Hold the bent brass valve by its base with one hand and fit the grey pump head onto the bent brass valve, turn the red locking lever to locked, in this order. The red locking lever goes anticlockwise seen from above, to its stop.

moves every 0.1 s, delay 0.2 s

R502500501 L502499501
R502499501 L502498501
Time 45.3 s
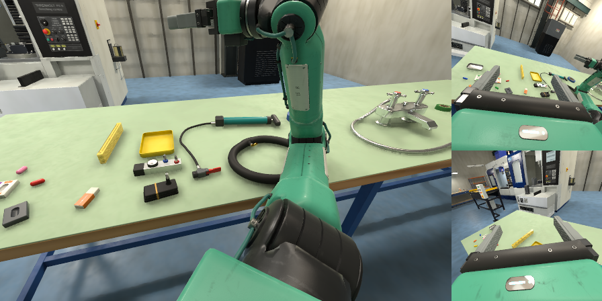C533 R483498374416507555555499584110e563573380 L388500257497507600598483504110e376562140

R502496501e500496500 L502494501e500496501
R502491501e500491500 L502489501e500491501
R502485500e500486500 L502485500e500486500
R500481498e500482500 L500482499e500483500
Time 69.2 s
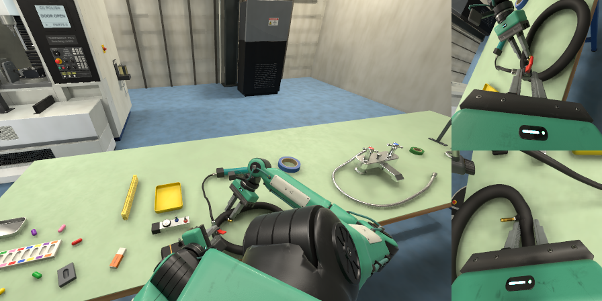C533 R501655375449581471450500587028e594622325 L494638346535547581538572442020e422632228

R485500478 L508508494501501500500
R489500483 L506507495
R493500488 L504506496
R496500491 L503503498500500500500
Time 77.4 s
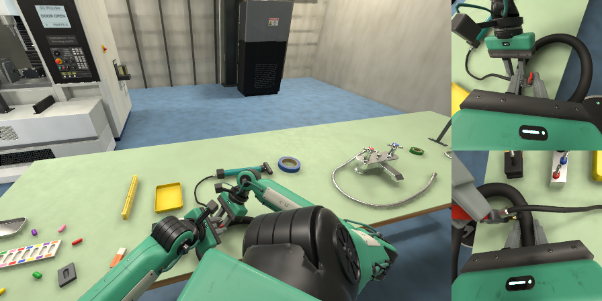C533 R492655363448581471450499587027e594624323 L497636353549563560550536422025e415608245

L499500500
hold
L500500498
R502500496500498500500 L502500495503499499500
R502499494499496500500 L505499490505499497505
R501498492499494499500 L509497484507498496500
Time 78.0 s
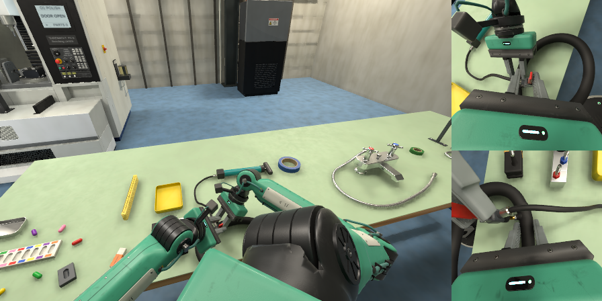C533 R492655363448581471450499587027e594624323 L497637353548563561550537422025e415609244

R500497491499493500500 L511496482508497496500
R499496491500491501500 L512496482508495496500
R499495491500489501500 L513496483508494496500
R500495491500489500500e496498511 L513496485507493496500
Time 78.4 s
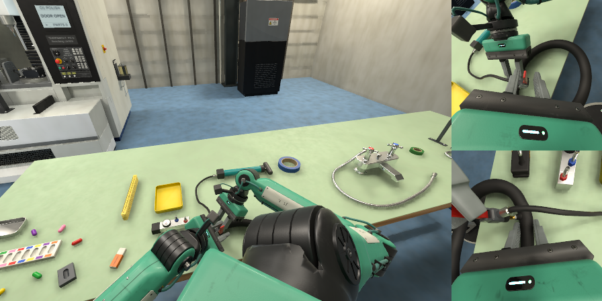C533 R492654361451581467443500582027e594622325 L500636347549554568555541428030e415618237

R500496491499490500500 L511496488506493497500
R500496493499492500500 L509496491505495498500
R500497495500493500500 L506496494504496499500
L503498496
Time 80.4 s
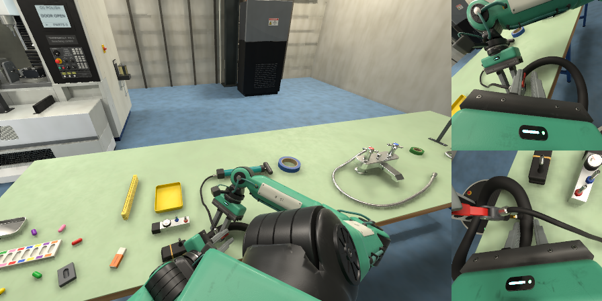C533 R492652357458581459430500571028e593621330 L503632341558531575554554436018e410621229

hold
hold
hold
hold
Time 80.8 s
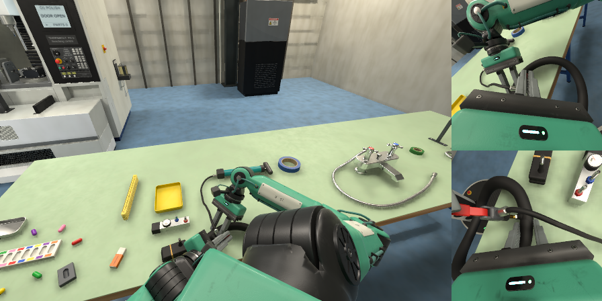C533 R492652357458581459430499571028e592621330 L503632341558532575554554436003e410621230

L500499499498500498500
L499498500495500496500e495489506
L499497501492500494500
R501498499500498501500 L498497501489500491500
R501498499501498502500 L498498501487500489500
R500497499502498502500 L497498501486499488500
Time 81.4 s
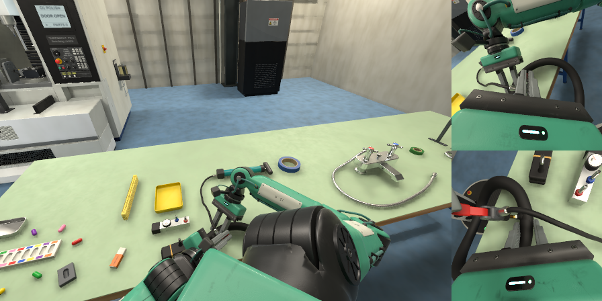C533 R492653357458581459430500571028e593621329 L502632342560534573557545432003e408616232

R500497499502498502500 L498498502486499489500e494480510
R501497499503498503500 L498499502487500489500
R501497499503498503500 L498499502488500490500
R501496498503498503500 L498500501488499490500
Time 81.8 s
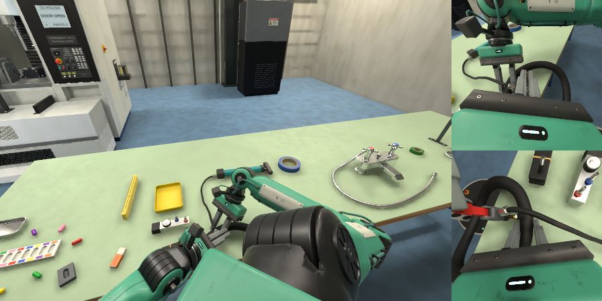C533 R492652357456581461430496571028e593622327 L501631343566537566563521426004e405608236

R501496498503498503500 L498500501487499490500
R501497498503498503500 L498500501487500490500e504503502
R501497498503498503500 L498501501488500490500
R501497499503498503500 L498501501488500490500
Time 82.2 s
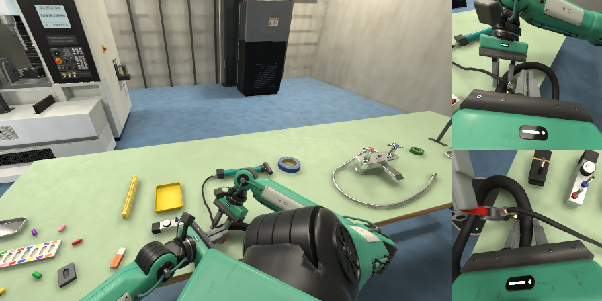C533 R492652357452581465430489571028e594623324 L500631344571537560565498424003e405607237

R501496499503497503500 L498501502488499489500
R501496499503497502500 L497502502487499489500
R500497498502498502500 L497502502487500490500
R500497498501498502500 L497502502487500490500
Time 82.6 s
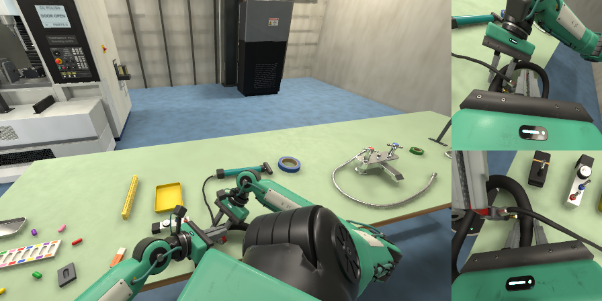C533 R492651357449580469431483570028e595623321 L499632345577536554563475427003e408612237

R501497498501498502500 L498502502487500489500
R501498498501498501500 L497503502487499489500
R501498498 L497503502487499489500
L497503502488500490500
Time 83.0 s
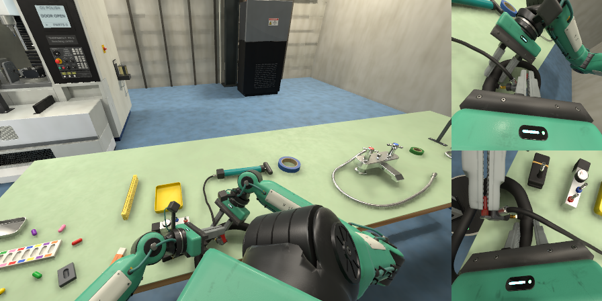C533 R492651357447579471431479570028e595624319 L498633346582533547557451434003e412615237

R501498499 L497503503488500490500
L498503502489500491500
L498502502491499492500
L499501501492499494500
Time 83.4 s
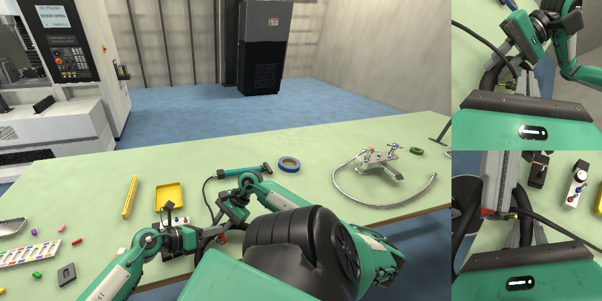C533 R492651357447580471431479570028e595624319 L497635348587528542548432445003e416618238

L499501499495500496500
hold
hold
hold
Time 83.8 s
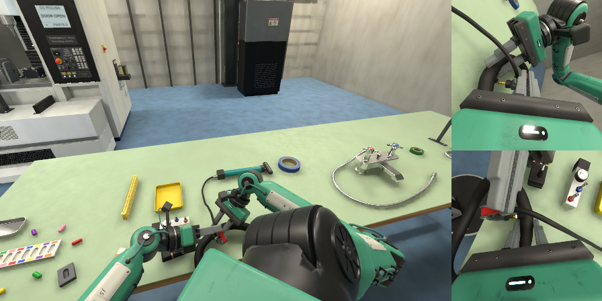C533 R492651357447580471431480570028e595624319 L496635349588524540543424451003e417619238

hold
L501500498500500500510
R500499498 L501499497500500500507
L499497497
R501498498 L495497498
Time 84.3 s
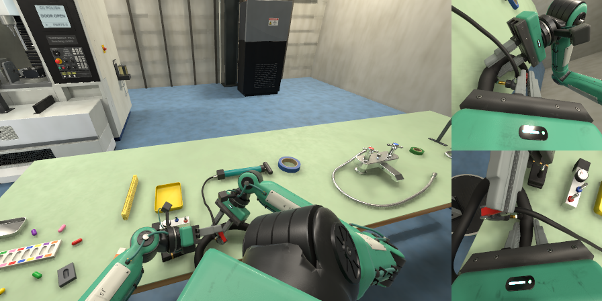C533 R491651357447580471431479569028e595624319 L496635348589524540543424451012e417619238

L490494497500500501500
L486491496500500502500
R502498502 L483486493503501504500
R502497507500499500500 L482481491505501506530
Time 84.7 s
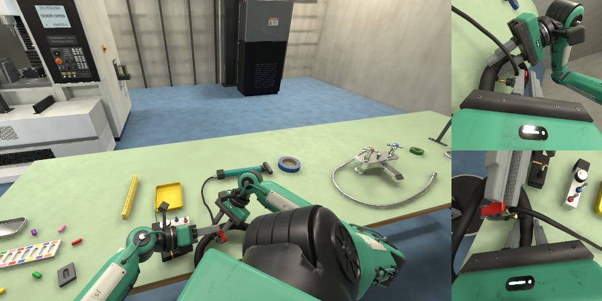C533 R492651357447579471431479569028e595624319 L492633347588525540544424452010e414617237

R503496513499500499500 L479477488507501510500
R504494519499501499500 L478473485509501512500
R506493525498502498500 L476471484510502514500
R507492528498502498500 L476471484510502514500
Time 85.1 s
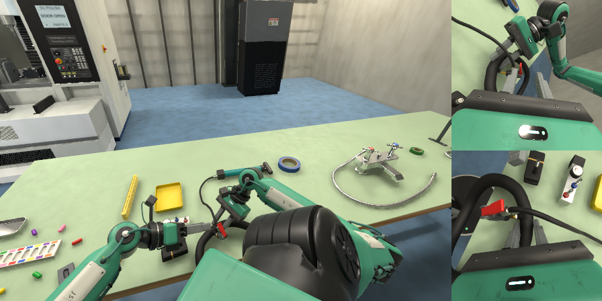C533 R493650362447580471433481571028e595623322 L484624343585533542552435444040e404609234

R509493530498502498500 L477471484510502514500
R513495529498502498500 L477471483511502514500
R517497527497503498500 L478471484510502513500
R521499525497503498500 L480473485509502512500
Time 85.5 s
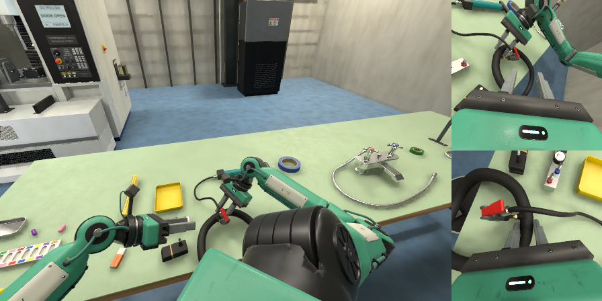C533 R497648375448580471436485575027e593620329 L474612337578543545562456435040e392596228

R524502524498503498500 L484480489507501509500
R527504524498503498500 L489486492505501506500
R528505523497503498500 L496493496502501503500
R528504523497503498500 L499497498
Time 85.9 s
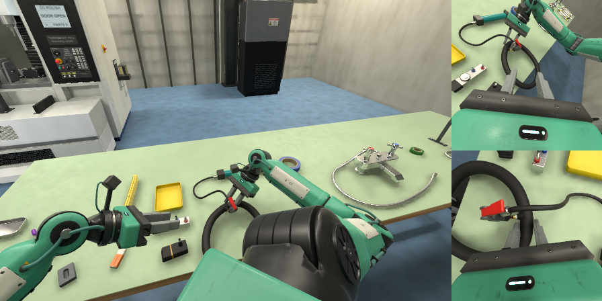C533 R506649386448580471441490580027e594618331 L466603333573548549566472430040e385588223

R526504523498503498500
R523504521498503498500
R519503519498503498500
R515502518498503498500
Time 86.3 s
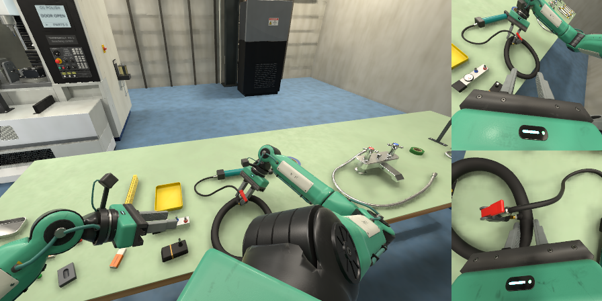C533 R517651396448580471445495583027e595615333 L466603333572549549566473430040e385587223

R511502515
R508502512499501499500
R506501508
R504500505500501500500
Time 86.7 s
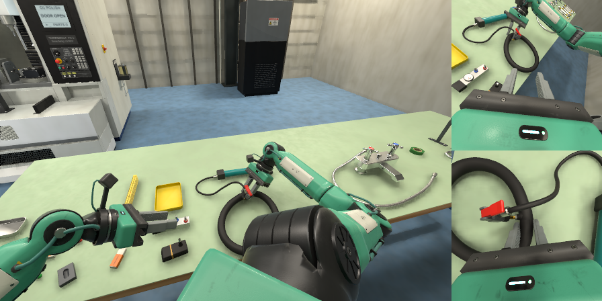C533 R522653403449581471448498586027e594613337 L466603332572549549566473430040e385587223

hold
hold
hold
hold
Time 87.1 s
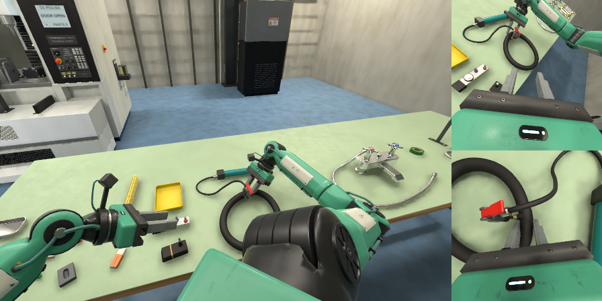C533 R523653404449581471450499586027e593613337 L466603332572549549566473430040e385587223

R501499499499498500500
R502499500499495500500
R502499502500491500500
R503499503500487500500
R504499503500485500500
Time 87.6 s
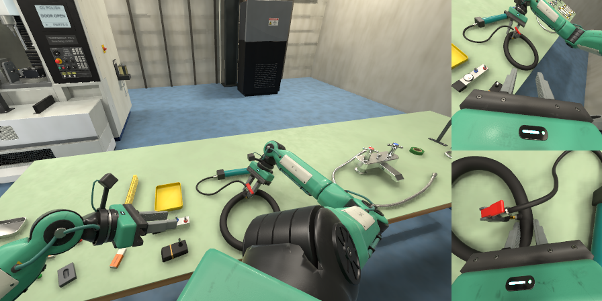C533 R523654405450581468445499583027e593612340 L466603332572549549566473430040e385587223

R504499503500484501500
R504499503500484500500e493486519
R504499503500485500500e495480520
R503499502500488500500e496482516
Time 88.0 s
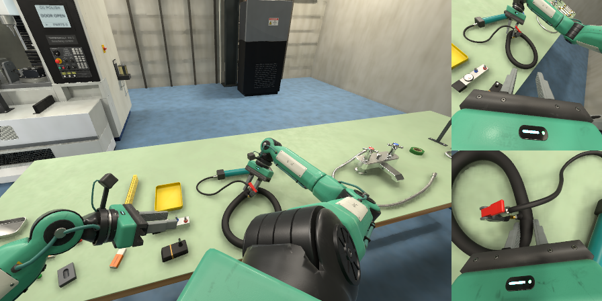C533 R524654407458581458429499570027e590607346 L466603332572549549566473430040e385587223

R502498501500492500500
R502498500500495500500
R501498499
hold
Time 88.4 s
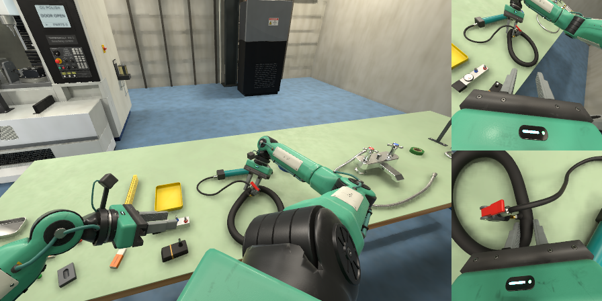C533 R525654408463581454422499562027e589603351 L466603332572549549566473430040e385587223

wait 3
R500499498
hold
hold
R501498498
hold
R501498498500500500525
R500498498500499500500
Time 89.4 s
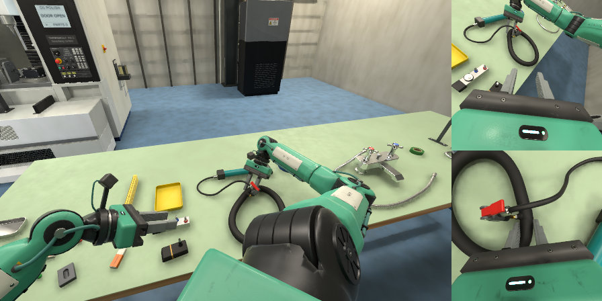C533 R525654408463581454421499562027e589603350 L466603332572549549566473430040e385587223

R500498499501498500500
R500498499
R501498499
R502496500
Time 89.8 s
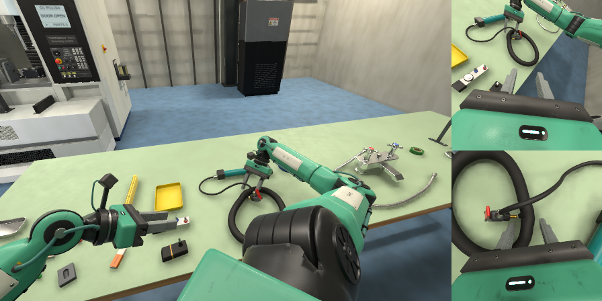C533 R525654408463581454421498561052e589603350 L466603332572549549566473430040e385587223

R503492502
R505486504
R507481505
R509473504
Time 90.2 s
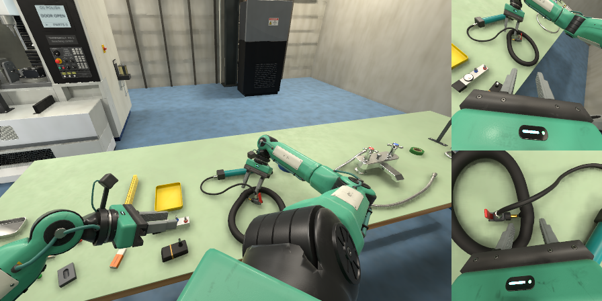C533 R526652408463581454421498561052e589602351 L466603332572549549566473430040e385587223

R510466503
R510460500e507482503
R509457496e509478503
R508459494e507483502
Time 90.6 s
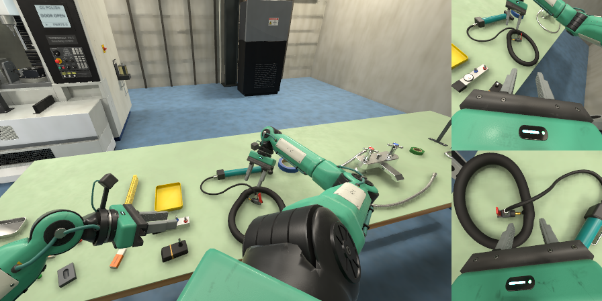C533 R530641410463581455421498561052e591597352 L466603332572549549566473430040e385587223

R507465495e503491501
R506475496e501495502
R504483497
R502491497
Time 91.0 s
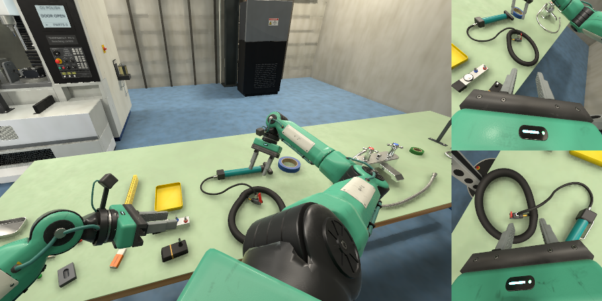C533 R533625409463581455421498561052e594593351 L466603332572549549566473430040e385587223

hold
hold
hold
hold
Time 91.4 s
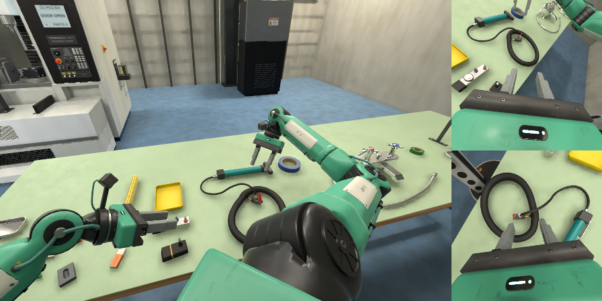C533 R534622409463581455421498561052e594592351 L466603332572549549566473430040e385587223

hold
hold
hold
hold
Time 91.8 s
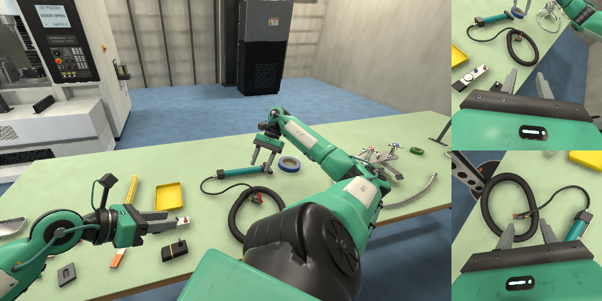C533 R534622409463581455421499561052e594592351 L466603332572549549566473430040e385587223

hold
hold
hold
hold
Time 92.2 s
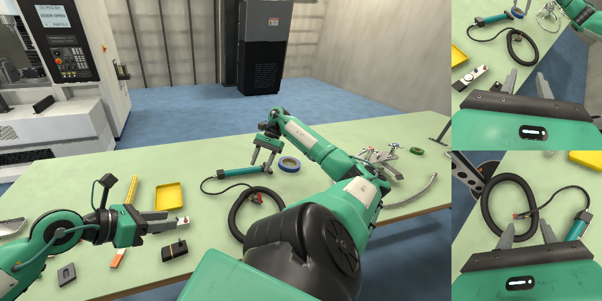C533 R534622409463581455421499561052e594592351 L466603332572549549566473430040e385587223

done
